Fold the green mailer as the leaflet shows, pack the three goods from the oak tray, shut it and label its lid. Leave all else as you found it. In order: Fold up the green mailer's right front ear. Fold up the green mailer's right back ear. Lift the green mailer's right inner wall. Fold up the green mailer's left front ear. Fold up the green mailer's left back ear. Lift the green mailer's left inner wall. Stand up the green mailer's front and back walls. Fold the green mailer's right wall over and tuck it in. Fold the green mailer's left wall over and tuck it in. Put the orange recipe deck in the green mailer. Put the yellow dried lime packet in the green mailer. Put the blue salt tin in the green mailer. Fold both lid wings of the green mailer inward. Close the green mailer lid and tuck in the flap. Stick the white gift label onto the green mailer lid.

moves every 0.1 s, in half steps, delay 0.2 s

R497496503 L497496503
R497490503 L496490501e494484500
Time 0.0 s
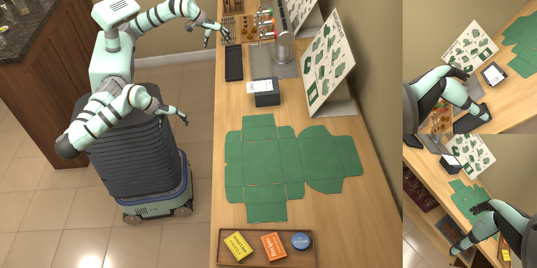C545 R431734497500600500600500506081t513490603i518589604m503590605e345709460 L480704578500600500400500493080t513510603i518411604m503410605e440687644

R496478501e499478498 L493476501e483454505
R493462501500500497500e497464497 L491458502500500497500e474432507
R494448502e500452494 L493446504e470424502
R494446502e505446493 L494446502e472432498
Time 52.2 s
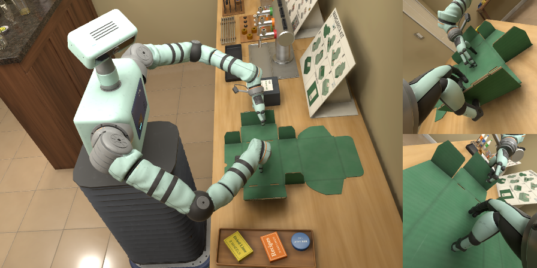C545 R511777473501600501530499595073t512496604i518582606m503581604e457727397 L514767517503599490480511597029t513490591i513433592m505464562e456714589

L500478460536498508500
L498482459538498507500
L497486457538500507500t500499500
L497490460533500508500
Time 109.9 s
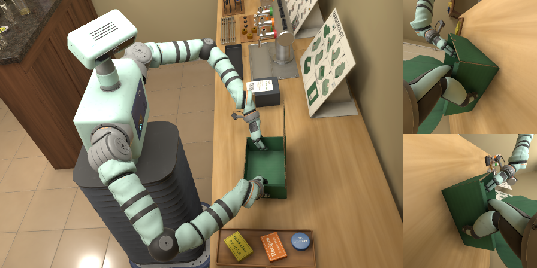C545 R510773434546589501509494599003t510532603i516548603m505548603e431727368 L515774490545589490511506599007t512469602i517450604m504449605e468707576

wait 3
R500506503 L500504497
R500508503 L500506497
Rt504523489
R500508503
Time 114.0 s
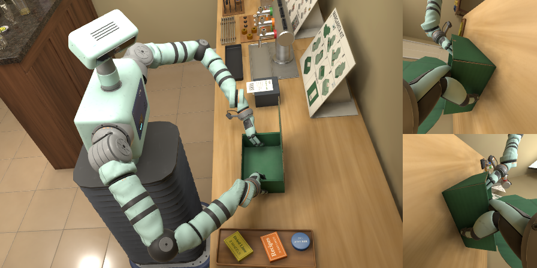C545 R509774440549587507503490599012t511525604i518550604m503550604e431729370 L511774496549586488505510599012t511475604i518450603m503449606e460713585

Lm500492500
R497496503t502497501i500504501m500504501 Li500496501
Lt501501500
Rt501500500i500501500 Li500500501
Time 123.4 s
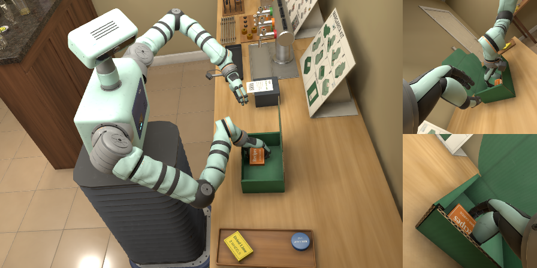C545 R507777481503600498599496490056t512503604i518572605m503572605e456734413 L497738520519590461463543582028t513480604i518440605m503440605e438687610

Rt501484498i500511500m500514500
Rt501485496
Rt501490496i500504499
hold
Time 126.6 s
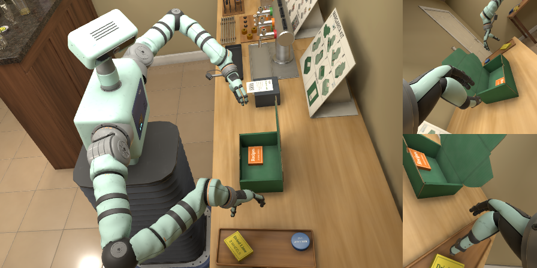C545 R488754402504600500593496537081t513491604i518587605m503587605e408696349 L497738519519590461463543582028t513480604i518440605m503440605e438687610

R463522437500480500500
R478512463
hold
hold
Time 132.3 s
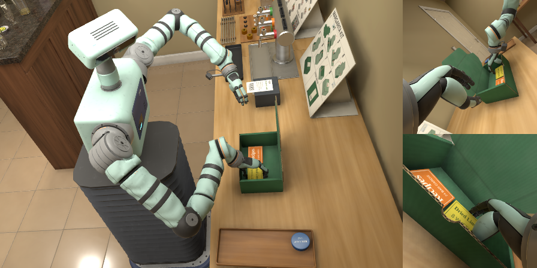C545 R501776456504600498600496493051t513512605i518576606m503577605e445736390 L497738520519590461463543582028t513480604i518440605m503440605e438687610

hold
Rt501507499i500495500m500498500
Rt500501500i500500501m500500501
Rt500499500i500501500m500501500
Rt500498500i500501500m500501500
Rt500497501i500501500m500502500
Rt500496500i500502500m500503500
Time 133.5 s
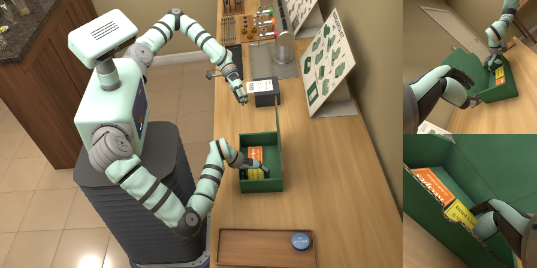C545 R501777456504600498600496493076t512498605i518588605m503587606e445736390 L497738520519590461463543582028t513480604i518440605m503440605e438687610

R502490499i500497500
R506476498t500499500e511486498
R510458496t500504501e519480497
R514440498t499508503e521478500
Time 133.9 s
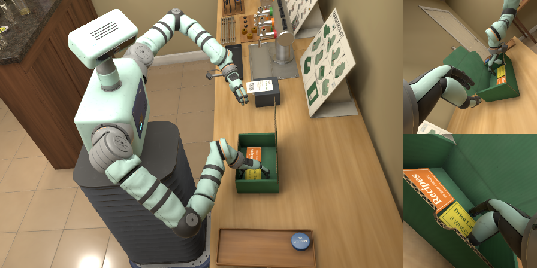C545 R501776456504600498600496493081t513486602i518583606m503584606e446735390 L497738520519590461463543582028t513480604i518440605m503440605e438687610

R517426498t500508502e525474504
R514420498t500506502e527472503
R504422499e524474503
R496438480497488497500
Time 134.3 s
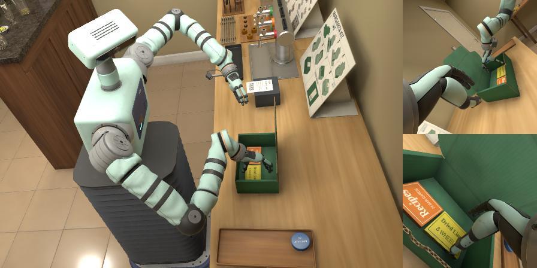C545 R505760456504600498600496493076t513493604i518580607m503584606e451729390 L497738520519590461463543582028t513480604i518440605m503440605e438687610

R489464445493468495500
R485484420491454492500
R485488410491448489500
R485488410489448491500
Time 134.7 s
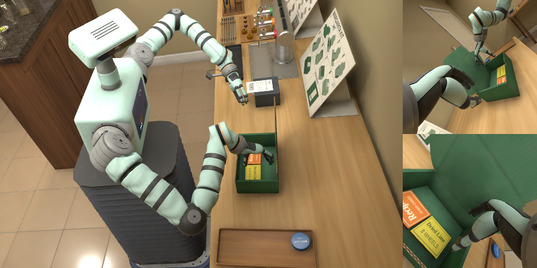C545 R504751446509599495599492514075t513495605i518580607m503584606e446722377 L497738520519590461463543582028t513480604i518440605m503440605e438687610

R484488413489448491500
R489490414489446491500
R496494416489446491500
R508500418489446491500
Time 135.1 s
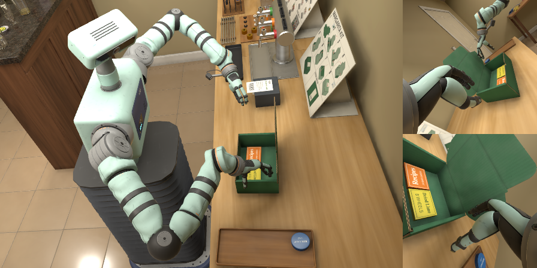C545 R501750428517598492587488548075t513495605i518580607m503584606e429708358 L497738519519590461463543582028t513480604i518440605m503440605e438687610

R525508419489446491500
R545516421491448489500
R564524425491448489500
R573528428488448489500
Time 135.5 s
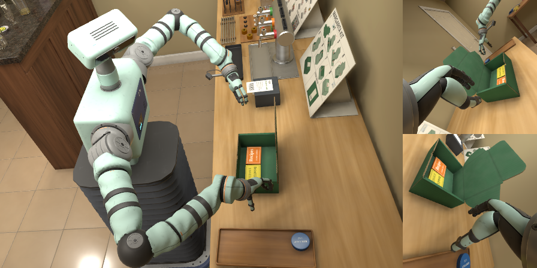C545 R507752408528596494555489583075t513495605i518581607m503584606e423696353 L497738520519590461463543582028t513480604i518440605m503440605e438687610

R573530431488448489500
R567528436491450489500
R556524446492456491500
R538518464492470494500
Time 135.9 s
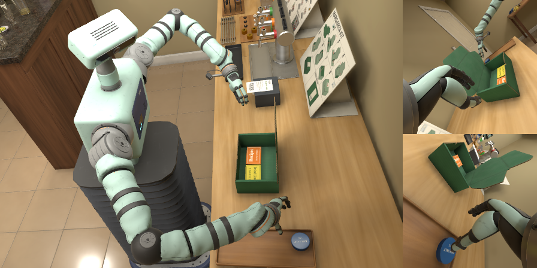C545 R522758393535594499524492597075t513495605i518581607m503584606e435708361 L497738519519590461463543582028t513480604i518440605m503440605e438687610

R514506488495486497500
R500498500
hold
Ri500503499
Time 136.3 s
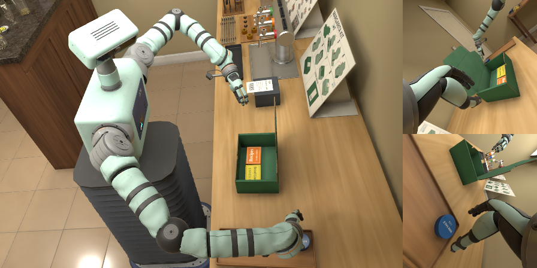C545 R529761387539592503505495600075t513495605i518581607m503584606e442710366 L497738520519590461463543582028t513480604i518440605m503440605e437687610

R499508498497500500500
R496528493492502499500
R495542491487504501500
R493544495487506501500
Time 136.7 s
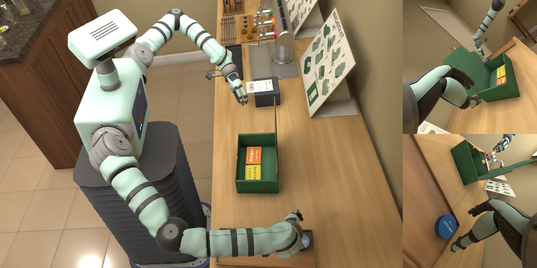C545 R529763386539592501505496600075t513495605i518581607m503584606e442711367 L497738519519590461463543582028t513480604i518440605m503440605e438687610

R496534498490504501500
R497522497
R496512493
R496502490
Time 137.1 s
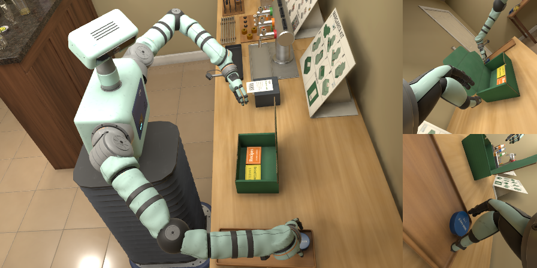C545 R529772385538592493508504600075t513495605i517581607m503584606e442714368 L497738519519590461463543582028t513480604i518440605m503440605e437687610

R497498487
R497500484
R497500487
R498500491
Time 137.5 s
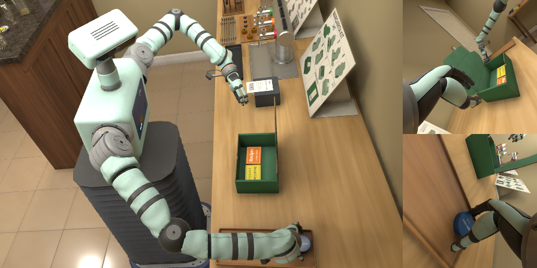C545 R528774382538592493508504600075t513495605i517581607m503584606e442715369 L497738520519590461463543582028t513480604i518440605m503440605e438687610

R498496501503500500500
R499490511507498499500
R502486514510496499500
R505482514511494498500
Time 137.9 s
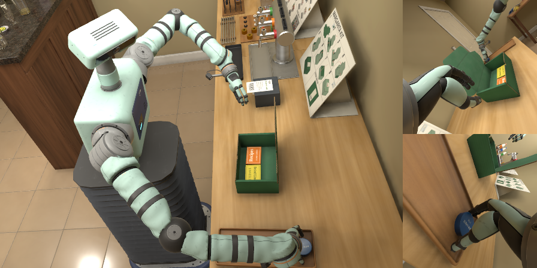C545 R529774382538592495508502600075t513495605i518581607m503584606e443715369 L497738519519590461463543582028t513480604i518440605m503440605e438687610

R505482512510496499500
R502490506504498499500
hold
hold
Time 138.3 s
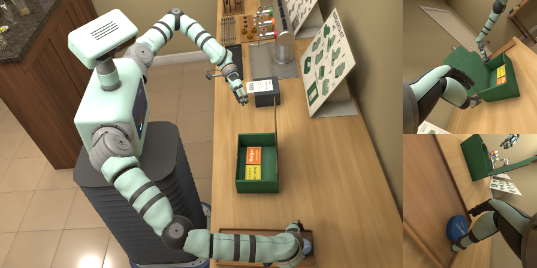C545 R530771384539592503505495600075t513495605i518581607m503584606e444715371 L497738520519590461463543582028t513480604i518440605m503440605e438687610

R498504494500502500500t500501500i500504499m500498500
R499514490500504500500t500504500i500501499m500496500
R500518494
R499516498t500503499i500499499m500496499
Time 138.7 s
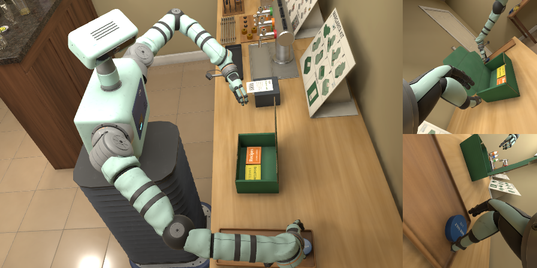C545 R530773383539592502506495600073t513497605i518583606m503582606e445716372 L497738520519590461463543582028t513480604i518440605m503440605e437687610

R497512500t500503499i500497499m500496499
R497508500t500504500i500496500m500495500
Rt500506500i500495500m500495500
Rt500507500i500495500m500495500
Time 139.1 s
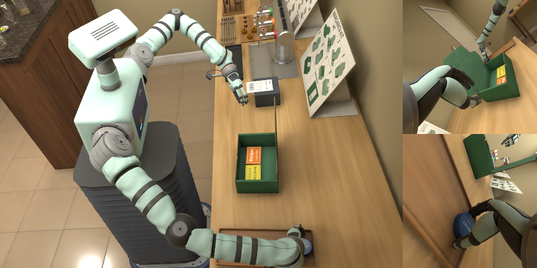C545 R530776383539592502506495600066t512500604i517579605m503577605e446717373 L497738520519590461463543582028t513480604i518440605m503440605e438687610

Ri500496500m500495500
Rt501507500i500495500m500495500
Rt502507500i500495500m500495500
Rt502507501m500495500
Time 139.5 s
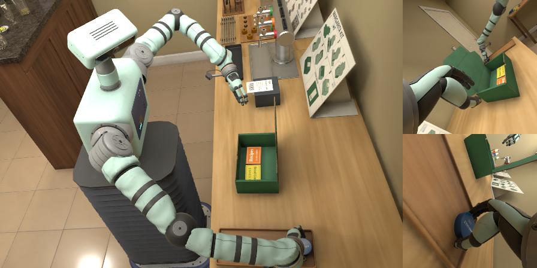C545 R530776383539592501506496600057t511503604i517575605m503571605e446717373 L497738520519590461463543582028t513480604i518440605m503440605e438687610

Rt502502501i500495500m500501500
Ri500495500m500501500
Ri501500500m500499500
R497500500t502510500i500495500m500496500
R497494500t503519499i500490499m500494499
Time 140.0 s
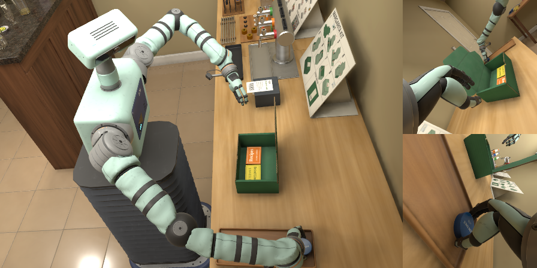C545 R530776383539592501506496600054t511504604i517571605m503570605e446717373 L497738520519590461463543582028t513480604i518440605m503440605e438687610

R497486500t503525497i500485498m500492498
R497468500
R497452503t501524497i500485499m500491499
R497440503i499485498e496470480
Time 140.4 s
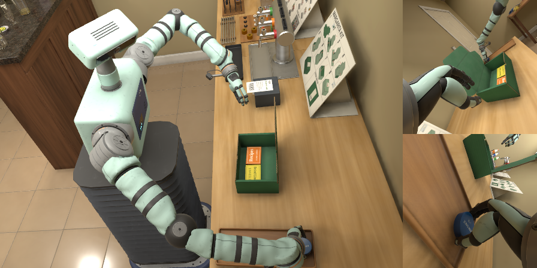C545 R530772383539592502506495600051t512506604i518570605m503569605e445716372 L498738519519590461463543582028t513480604i518440605m503440605e438687610

R497436500
R497458500
hold
hold
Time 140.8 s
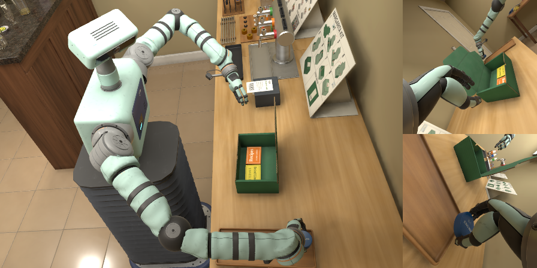C545 R530762383539592502506496600050t512506604i517570605m503568605e443710367 L497738520519590461463543582028t513480604i518440605m503440605e437687610

hold
R473486524500504500500
R447474549500506500500
R428466563500506500500
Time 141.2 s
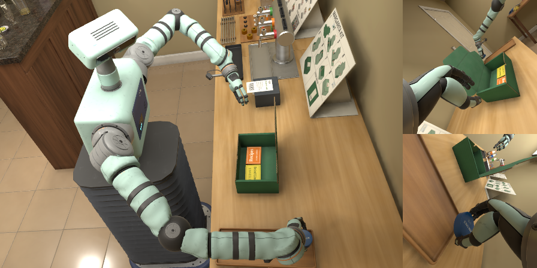C545 R527761386539592501508496600050t512506604i517570605m503568605e440710365 L498738519519590461463543582028t513480604i518440605m503440605e438687610

R419464574503508500500
R414464578503508500500
R417464581501508502500
R426468589501508502500
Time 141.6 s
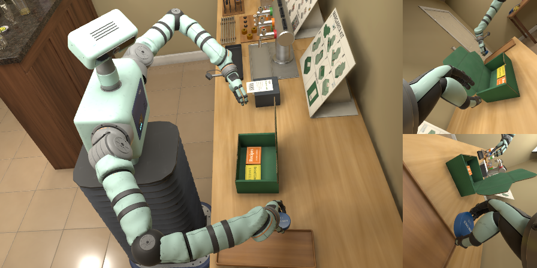C545 R512754400540592499514496599050t512506604i517570605m503568605e425703355 L497738519519590461463543582028t513480604i518440605m503440605e437687610

R440474595501508502500
R464484601501506502500
R486492605503504500500t500524497m501492498
R506500607503504500500
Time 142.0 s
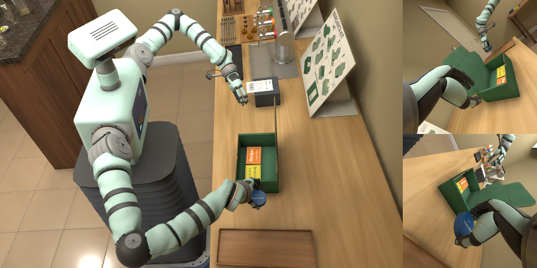C545 R499749420539592496520496598050t512506604i517570605m503568605e424698353 L497738520519590461463543582028t513480604i518440605m503440605e438687610

R517504605500504500500
R520504602500504500500
R520504602502504499500
R520506602502504499500
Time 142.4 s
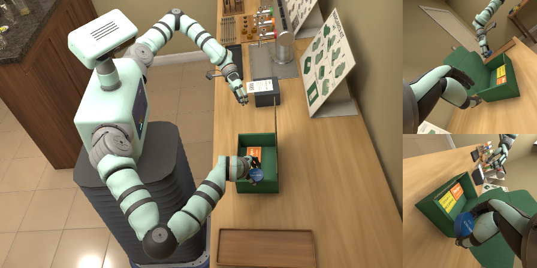C545 R503751443539592495524496597050t510506604i518570605m503569605e439708364 L498738520519590461463543582028t513480604i518440605m503440605e438687610

R521510596500504500500
R526526578500504500500
R532544555
R532558525
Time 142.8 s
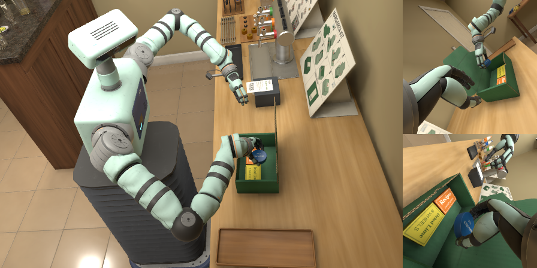C545 R508754464538592494527496596050t510506604i518570605m503569605e452717380 L497738520519590461463543582028t513480604i518440605m503440605e438687610

R528562502
R519556494
R509546495
R505534496
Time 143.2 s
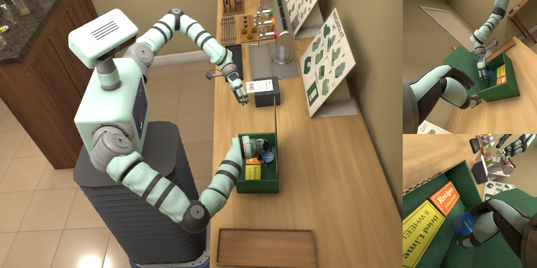C545 R515769467538592494527495596050t510506604i518570605m503569605e453724386 L497738520519590461463543582028t513480604i518440605m503440605e437687610

R500528497
R496526498
R497522497t503524497
R499512498
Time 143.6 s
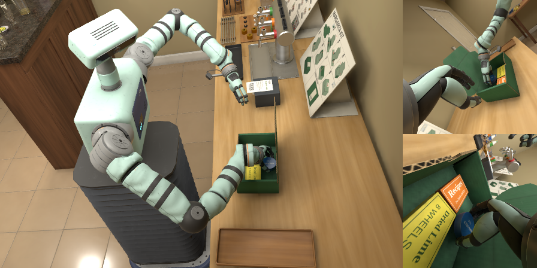C545 R515776467538592494527495596050t510506604i518570605m503569605e452727388 L497738520519590461463543582028t513480604i518440605m503440605e437687610

hold
hold
hold
Rt503521498i499487499 Lt500502500i500499500m500499500
Rt501510500i500494500m500496500 Lt500507500i500493500m500494500
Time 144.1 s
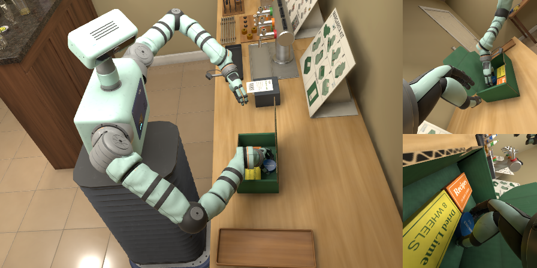C545 R515777467539592494527495596050t510506604i518570605m503569605e451728388 L497738520519590461463543582028t513481604i518440605m503440605e438687610

Rt500499500i500501500m500501500 Lt500513500i500488500m500488500
Rt500499500 Lt500516500i500484500m500484500
Rt500499500i500502500m500502500
Rt500499500i500502500m500502500
Rt500497500i500504500m500504500
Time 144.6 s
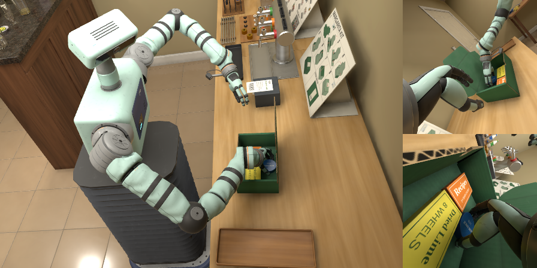C545 R515777467539592494527495596054t510504604i517571605m503570605e451728388 L497738520519590461463543582059t512496604i518424606m503424605e438687610

Rt502495500i500507500m500507500
Rt503495500i501508500
Rt504495500
Rt505496500i500501500
